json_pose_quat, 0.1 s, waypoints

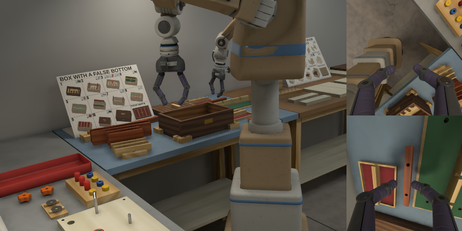R 276 -696 880, 18 -16 -97, -72 66 -24, 27, tips 0 -22 146, 0 22 146. L 290 238 1075, 0 0 -100, 100 3 0, 34, tips 0 26 146, 0 -25 147. Base. Camera -18 1468 1381, 23 -93 -27, -97 -23 -7
{"right": {"position": [0.276, -0.696, 0.880], "rotation": [0.050, -0.400, 0.908, -0.111], "gripper": 0.027, "thumb": [0.000, -0.022, 0.146], "index": [0.000, 0.022, 0.146]}, "left": {"position": [0.290, 0.238, 1.075], "rotation": [0.001, -0.696, -0.718, -0.002], "gripper": 0.034, "thumb": [0.000, 0.026, 0.146], "index": [0.000, -0.025, 0.147]}, "base": [0.000, 0.000, 0.000]}

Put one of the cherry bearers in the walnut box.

{"right": {"position": [0.280, -0.692, 0.853], "rotation": [0.050, -0.396, 0.910, -0.111], "index": [0.000, 0.022, 0.147]}, "left": {"position": [0.290, 0.237, 1.075], "rotation": [0.000, -0.698, -0.716, 0.000]}}
